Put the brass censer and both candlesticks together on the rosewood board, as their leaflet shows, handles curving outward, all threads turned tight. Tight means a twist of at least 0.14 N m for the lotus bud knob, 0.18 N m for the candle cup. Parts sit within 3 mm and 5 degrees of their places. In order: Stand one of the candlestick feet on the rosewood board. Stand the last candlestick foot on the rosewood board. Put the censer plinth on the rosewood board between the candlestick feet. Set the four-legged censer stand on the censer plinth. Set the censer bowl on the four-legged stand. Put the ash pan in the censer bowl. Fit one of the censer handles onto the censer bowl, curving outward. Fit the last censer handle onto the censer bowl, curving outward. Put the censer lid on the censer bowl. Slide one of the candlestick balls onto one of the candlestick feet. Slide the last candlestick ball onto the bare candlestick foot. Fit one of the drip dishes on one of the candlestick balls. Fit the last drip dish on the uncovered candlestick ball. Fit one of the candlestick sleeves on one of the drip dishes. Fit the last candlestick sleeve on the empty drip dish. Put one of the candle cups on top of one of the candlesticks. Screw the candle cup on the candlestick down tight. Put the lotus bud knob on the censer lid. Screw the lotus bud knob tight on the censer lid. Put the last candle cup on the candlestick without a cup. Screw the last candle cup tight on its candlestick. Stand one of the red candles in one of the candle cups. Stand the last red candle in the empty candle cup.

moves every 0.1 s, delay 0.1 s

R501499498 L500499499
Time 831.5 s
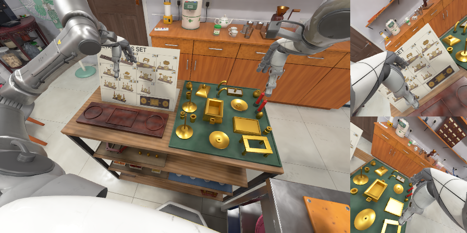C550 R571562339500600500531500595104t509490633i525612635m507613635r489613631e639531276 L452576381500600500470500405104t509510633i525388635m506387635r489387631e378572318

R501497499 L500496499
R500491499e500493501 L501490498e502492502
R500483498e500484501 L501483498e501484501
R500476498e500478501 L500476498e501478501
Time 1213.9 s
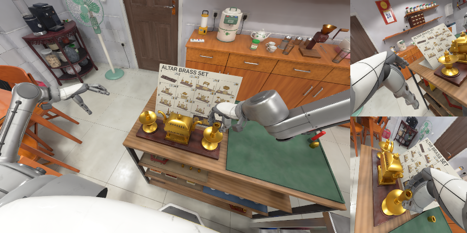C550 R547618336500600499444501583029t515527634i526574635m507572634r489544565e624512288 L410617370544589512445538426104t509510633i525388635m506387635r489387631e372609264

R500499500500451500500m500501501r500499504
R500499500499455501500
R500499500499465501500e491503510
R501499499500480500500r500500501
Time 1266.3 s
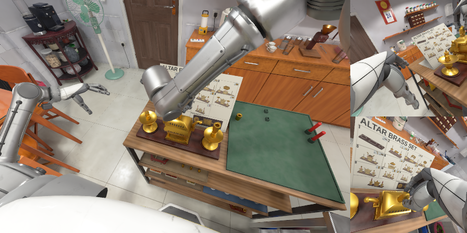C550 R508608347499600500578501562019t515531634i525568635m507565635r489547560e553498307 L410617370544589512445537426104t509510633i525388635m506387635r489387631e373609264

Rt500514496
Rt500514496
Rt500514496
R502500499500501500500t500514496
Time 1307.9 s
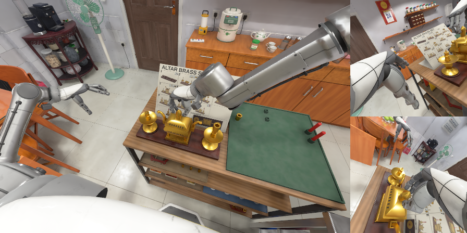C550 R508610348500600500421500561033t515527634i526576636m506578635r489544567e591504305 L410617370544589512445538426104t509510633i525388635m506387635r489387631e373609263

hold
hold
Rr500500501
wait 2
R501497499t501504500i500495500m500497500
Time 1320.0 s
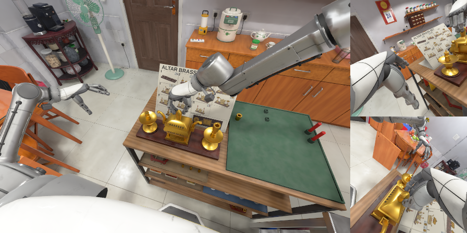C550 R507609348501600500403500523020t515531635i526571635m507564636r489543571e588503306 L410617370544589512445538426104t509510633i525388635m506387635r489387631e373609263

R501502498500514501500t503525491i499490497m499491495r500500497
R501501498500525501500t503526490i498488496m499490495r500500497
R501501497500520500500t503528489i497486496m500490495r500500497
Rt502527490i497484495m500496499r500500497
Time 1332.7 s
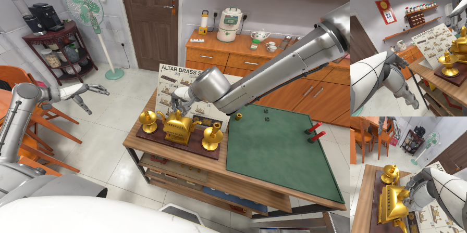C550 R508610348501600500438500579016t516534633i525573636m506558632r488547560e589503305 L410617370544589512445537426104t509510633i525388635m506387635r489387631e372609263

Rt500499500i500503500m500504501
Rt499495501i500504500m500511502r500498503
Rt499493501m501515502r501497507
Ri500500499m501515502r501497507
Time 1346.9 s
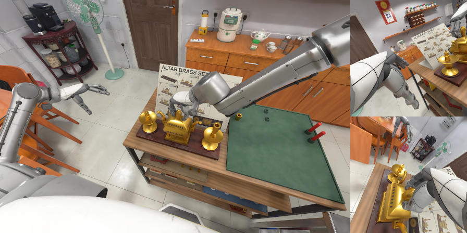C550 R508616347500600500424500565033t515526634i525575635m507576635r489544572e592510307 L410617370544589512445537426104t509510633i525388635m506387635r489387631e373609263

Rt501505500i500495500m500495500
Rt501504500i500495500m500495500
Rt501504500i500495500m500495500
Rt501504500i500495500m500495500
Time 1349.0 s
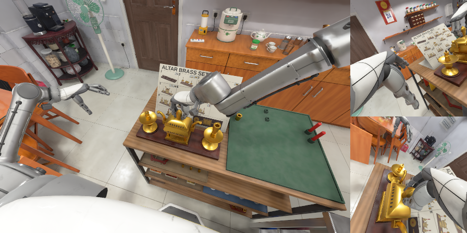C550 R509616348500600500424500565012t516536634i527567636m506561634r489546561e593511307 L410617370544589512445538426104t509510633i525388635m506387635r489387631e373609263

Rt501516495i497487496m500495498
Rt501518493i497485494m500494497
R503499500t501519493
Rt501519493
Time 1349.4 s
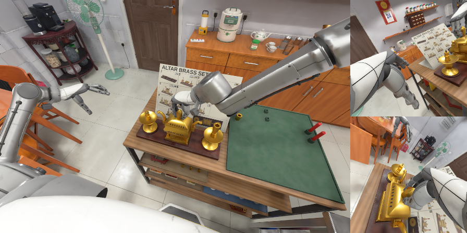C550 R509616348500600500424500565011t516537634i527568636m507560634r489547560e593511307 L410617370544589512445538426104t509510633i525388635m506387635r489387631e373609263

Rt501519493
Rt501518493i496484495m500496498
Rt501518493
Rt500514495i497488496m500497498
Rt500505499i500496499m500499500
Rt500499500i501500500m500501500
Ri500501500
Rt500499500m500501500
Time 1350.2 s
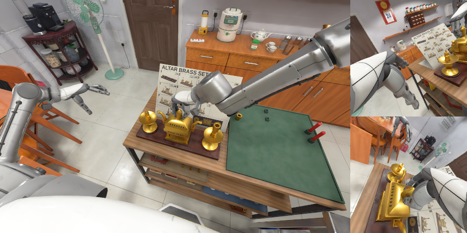C550 R509616348500600500424500565012t516537634i527569636m507560634r489547560e594511307 L410617370544589512445537426104t509510633i525388635m506387635r489387631e373609263

Rt500499500i500500499m500502500
Rt499497500i500502499m500503500
Rt499493500i500506499m500510500r500499503
Rt498490500i499510499m500514501r500499506
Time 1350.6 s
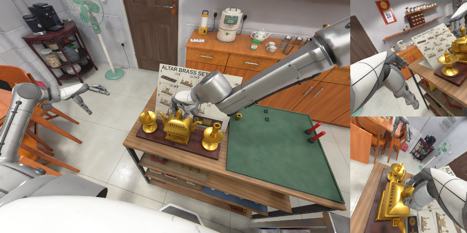C550 R509616348500600500424500565017t516534634i527572635m507563634r489547560e593510307 L410617370544589512445538426104t509510633i525388635m506387635r489387631e373609263

Ri499506500m500512501r500499506
Ri499501500m500507501r500499506
Ri499498501r500499505
Rt500499501r500498504
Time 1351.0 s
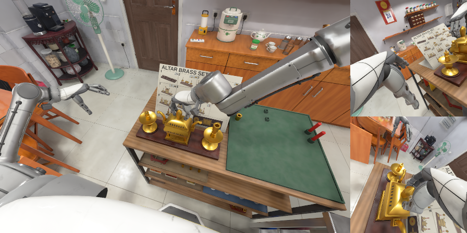C550 R509616348500600500424500565036t514525634i526578635m507576635r489545568e593510307 L410617370544589512445537426104t509510633i525388635m506387635r489387631e373609263

R500499498
R499499498
hold
R499499498
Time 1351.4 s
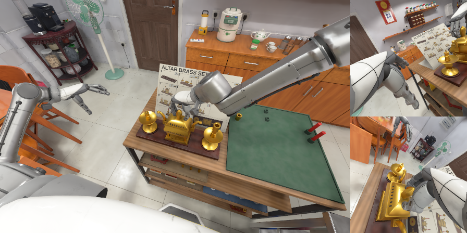C550 R509616348500600500424500565036t514524634i526577636m507577635r489543571e593510307 L410617370544589512445537426104t509510633i525388635m506387635r489387631e373609263

R499499497
R498497497
R498494497
R499491497
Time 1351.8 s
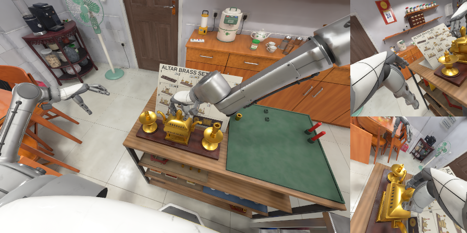C550 R508615348500600500424500565036t514524634i526577636m507577635r489543571e592510307 L410617370544589512445537426104t509510633i525388635m506387635r489387631e373609263

R500486498
R501480499
R501473499
R501471498
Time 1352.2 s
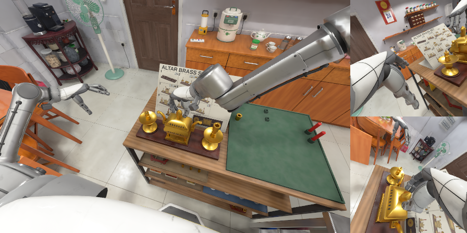C550 R508609348500600500424500565036t514524634i526577636m507577635r489543571e591504305 L410617370544589512445537426104t509510633i525388635m506387635r489387631e373609263

R500476498
R501483499
R501490499
R501494499
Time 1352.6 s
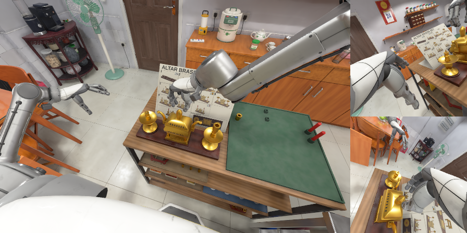C550 R508599348500600500424500565036t514524634i526577636m507577635r489543571e589495301 L410617370544589512445538426104t509510633i525388635m506387635r489387631e373609263

hold
R501499499
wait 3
Rt500502500i500504500m500501501
Rt503521499i502524499m500515504r500499508
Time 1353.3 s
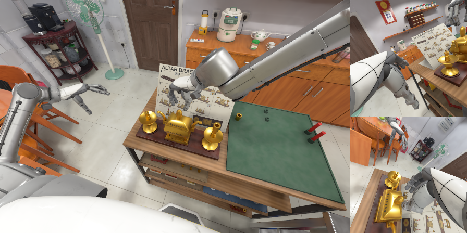C550 R508599348500600500424500565036t514525634i526577636m507577635r489543571e589493300 L410617370544589512445538426104t509510633i525388635m506387635r489387631e373609263

Rt509551488i503548491m500542502r499508536
Rt514568474i503566474m499564491r495553558
Rt513559468i501551472m498565477r493601534
Rt508535474i500525481m498540479r493599499
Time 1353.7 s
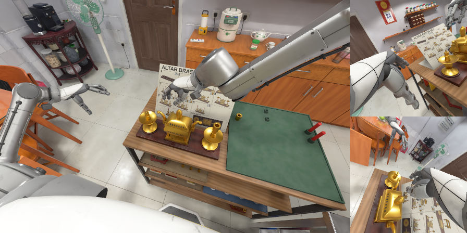C550 R508599348500600500424500565037t525581620i529638621m506631634r488570624e589493300 L410617370544589512445537426104t509510633i525388635m506387635r489387631e373609263

Rt503514487i500509490r496558479
Rt501503497i499500501m500502498
Rt499493503i493476520m499481511r500494505
Rt496477500i489440532m499424514r502451520
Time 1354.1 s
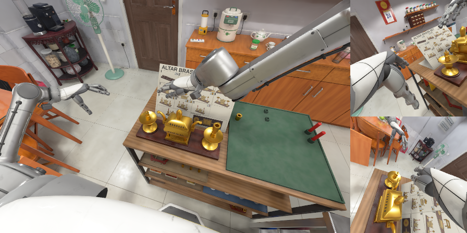C550 R508599348500600500424500565035t530603602i528652608m505657618r482651611e589493300 L410617370544589512445537426104t509510633i525388635m506387635r489387631e373609263

Rt494458491i492414524m501396478r506405498
Rt494454486i497427507m503419454r507407457
Rt496469485i501453497m503465451r505446442
Rt499488489i501480496
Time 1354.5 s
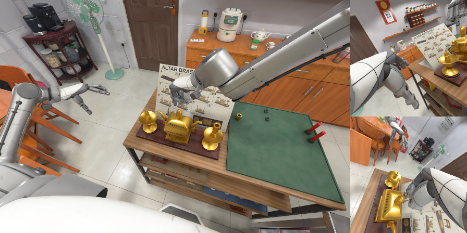C550 R508599348500600500424500565000t523558595i518565638m506550594r488547595e589493300 L410617370544589512445537426104t509510633i525388635m506387635r489387631e373609263

Rt500495495
Rt500497496i500496499r500500497
R499498493
R496497482e498496498
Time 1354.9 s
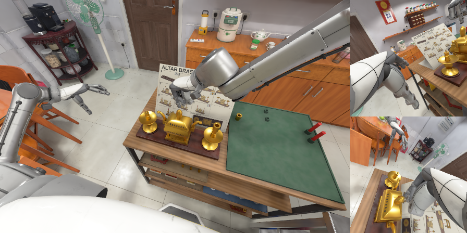C550 R508599347500600500424500565000t522548588i518552635m507547580r489543572e589493300 L410617370544589512445537426104t509510633i525388635m506387635r489387631e373609263

R491499471502500499500e496497499
R486503463505498497500e492501503
R483508464509496494500e484504508
R483513471513495492500e474507512
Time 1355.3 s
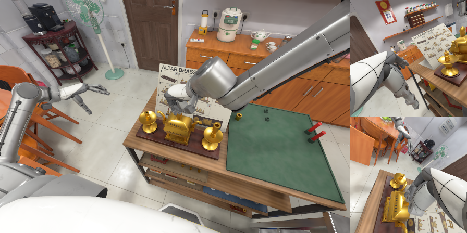C550 R503599336503600505423499564000t523548587i518552635m507547580r489543571e588492300 L410617370544589512445537426104t509510633i525388635m506387635r489387631e372609264

R483517478514494491500e466509514
R485519482515494491500e461511515
R486521485515494491500e456513514
R487524487515494491500e453518514
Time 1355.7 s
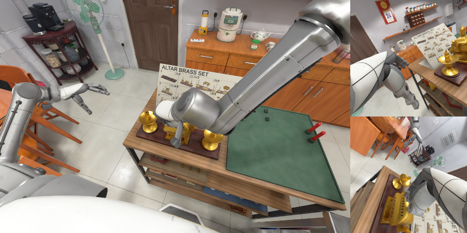C550 R497607328515595527418497557000t523548587i518552635m507547580r489543571e575496305 L410617370544589512445537426104t509510633i525388635m506387635r489387631e373609263

R489529491515494491500e457529516
R492533496514494492500e472544519
R494536500513495492500e485556520
R497536503511496493500e493560517
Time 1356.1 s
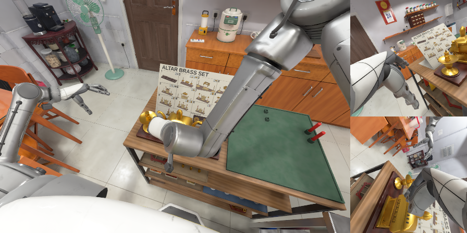C550 R493619327523585547413497549000t523548587i518552635m507547580r489543571e559508312 L410617370544589512445537426104t509510633i525388635m506387635r489387631e373609264

R498536505510496494500e498561513
R498536505510496495500e503562510
R497536505510496495500e504562506
R498536506510496494500e505561502 Le500502502
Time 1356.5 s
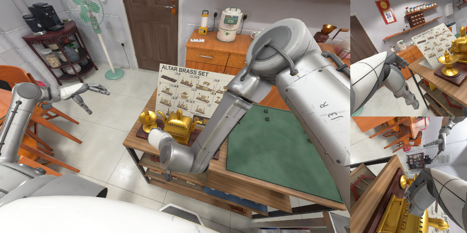C550 R491634330527575561410498543000t523548587i518552635m507547580r489543571e558533318 L410617370544589512445537426104t509510633i525388635m506387635r489387631e373609263

R499533505508497495500e508554499
R500525504506498497500e510543497
R502518504505498498500e509533496
R504513504e510521497
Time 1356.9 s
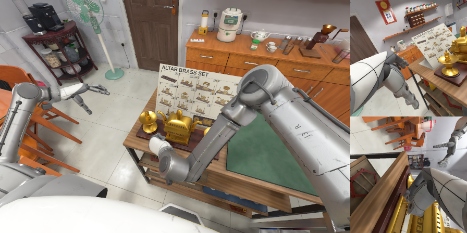C550 R490647333530566569408500540000t523548587i518552635m507547580r489543571e561556318 L410617370544589512445538426104t509510633i525388635m506387635r489387631e373609263

R505509504e511516497
R506508504e512514497
R506506504e512512497
R504503503e510511497
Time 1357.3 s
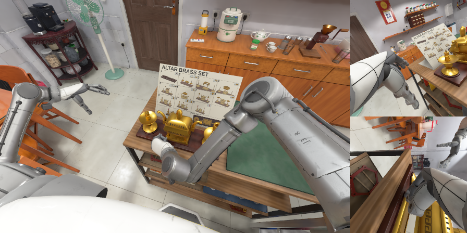C550 R492651335530565570408500539000t523548587i518552635m507547580r489543571e565564317 L410617370544589512445538426104t509510633i525388635m506387635r489387631e373609263

R502501501e507507498
Re503504499
hold
hold
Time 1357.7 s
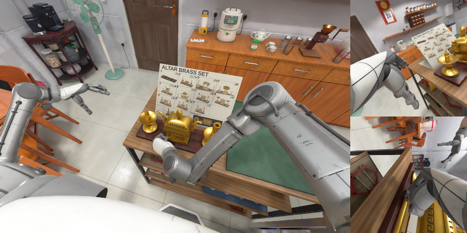C550 R493652336529565570408500539000t523548587i518552635m507547580r489543571e569567316 L410617370544589512445538426104t509510633i525388635m506387635r489387631e373609264

hold
hold
R501499501e503503499
R501499503e506506498
R502499503e508509497
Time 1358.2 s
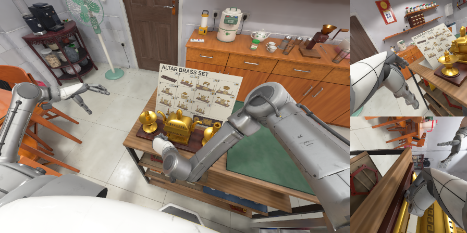C550 R493652336529565570408500539000t523548587i518552635m507547580r489543571e569568316 L410617370544589512445538426104t509510633i525388635m506387635r489387631e373609264

Re508511496
R503500501e508510496
R503500501e508510496
R504500501e508510496
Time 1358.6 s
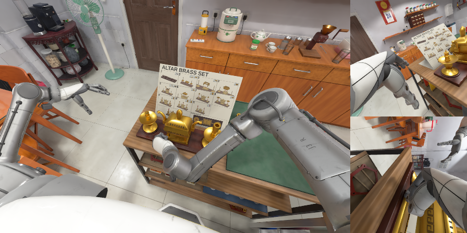C550 R493652337529565570408499539000t523548587i519552635m507547580r489543571e573572314 L410617370544589512445538426104t509510633i525388635m506387635r489387631e373609264

R503500501e507508497
Re503505498
Ri500499500
hold
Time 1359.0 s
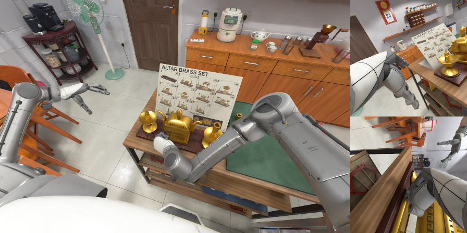C550 R494652337529565570408499539000t523548587i518552635m507547580r489543571e576575313 L410617370544589512445538426104t509510633i525388635m506387635r489387631e373609264

hold
R502500500e502504498
Re506509496
R503500500e507509496
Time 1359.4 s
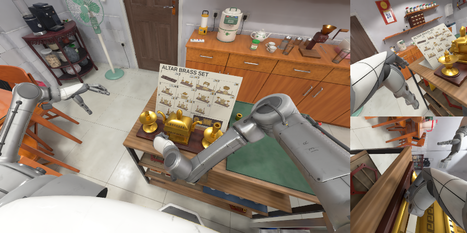C550 R494652338529565570408500539000t523548587i519551634m507547580r489543571e577575313 L410617370544589512445538426104t509510633i525388635m506387635r489387631e373609264

Ri500502501e506509496
R503500501
hold
hold
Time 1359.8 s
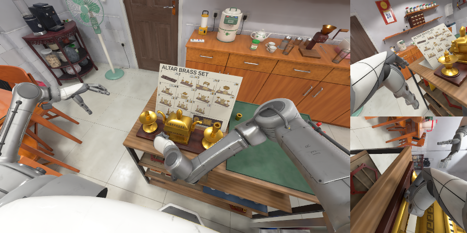C550 R494652338529565570408499539000t523548587i519551634m507547580r489543571e579578311 L410617370544589512445538426104t509510633i525388635m506387635r489387631e373609264

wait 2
R503501501
Ri499501500
R504501502
hold
R504501503i499503501
R504501503i499504501
hold
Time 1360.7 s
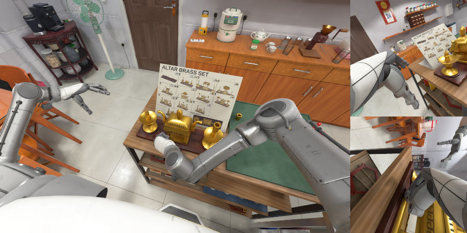C550 R495652338529565570408499538000t523548587i519552634m507547580r489543571e580578311 L410617370544589512445538426104t509510633i525388635m506387635r489387631e373609264

hold
Ri499505502
Ri499506502
Ri499504501
Ri500501500
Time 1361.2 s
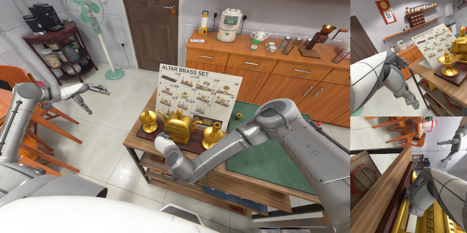C550 R495652338529565570408499538000t523548587i519552635m507547580r489543571e580578311 L410617370544589512445538426104t509510633i525388635m506387635r489387631e373609264

hold
R504501504i499503500
hold
R505501504i499503501
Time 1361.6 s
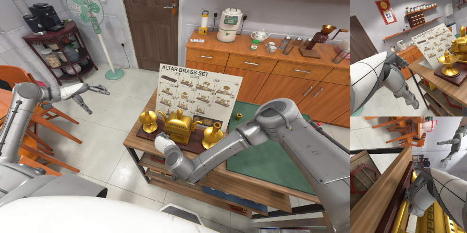C550 R495652338529565570408499538000t523548587i519550634m507547580r489543571e580578311 L410617370544589512445538426104t509510633i525388635m506387635r489387631e373609264

R505501505
Ri499503501
Ri499504501
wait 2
R502500502502502498500
R498499499503503497500i499505501
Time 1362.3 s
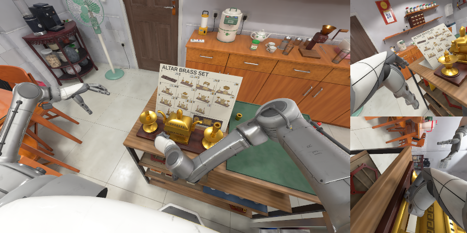C550 R495652338529565570408499538000t523548587i519550634m507547580r489543571e581578311 L410617370544589512445538426104t509510633i525388635m506387635r489387631e373609264

R495498496503504497500
R492497494503504498500
R490496493503504497500i499504501
R490495494504505496500i500502501
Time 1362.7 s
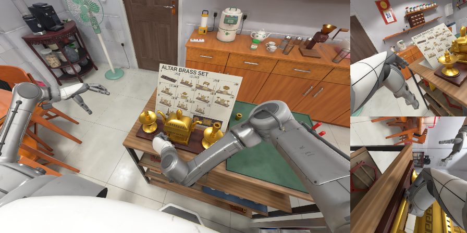C550 R493651337535561571410501543000t523548587i519551634m507547580r489543571e575581311 L410617370544589512445537426104t509510633i525388635m506387635r489387631e373609263

R490494498507508494500
R491493503509510493500i500501500
R493493506508509493500
R496494506506507495500e482509496
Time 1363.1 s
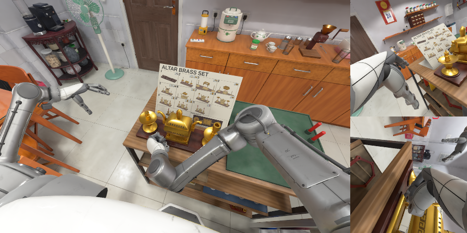C550 R489649337547552572415504553000t523548586i519552635m507547580r489543571e564585310 L410617370544589512445537426104t509510633i525388635m506387635r489387631e373609264

R500496505503504497500i500499500e494510495
R503498505i500498499e503509496
R504499504i500499500e506508496
R503499502501500500500i500501500e505507496
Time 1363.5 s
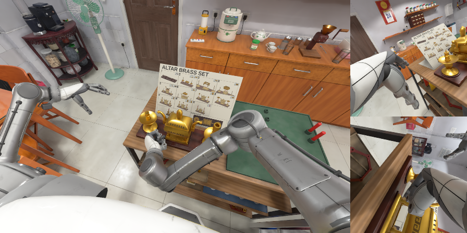C550 R489647340554546571419506558000t523548586i519551634m507547580r489543571e561588308 L410617370544589512445538426104t509510633i525388635m506387635r489387631e373609264

R502499500i500501500e502504498
hold
hold
hold
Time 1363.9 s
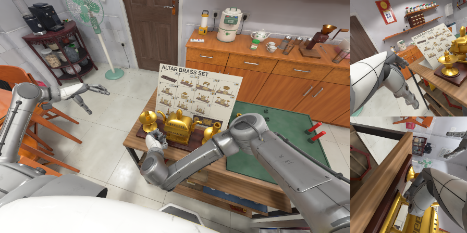C550 R490647340554545571419505558000t522548587i519549634m507547580r489543571e563590308 L410617370544589512445538426104t509510633i525388635m506387635r489387631e373609264

hold
R502499500
R503499501
R503499501
R503499501
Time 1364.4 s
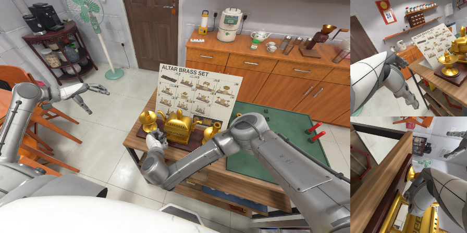C550 R490647341554545571419505558000t522548587i519549634m507547580r489543571e563590308 L410617370544589512445538426104t509510633i525388635m506387635r489387631e373609264

R504499501
R504499501
hold
R503499500
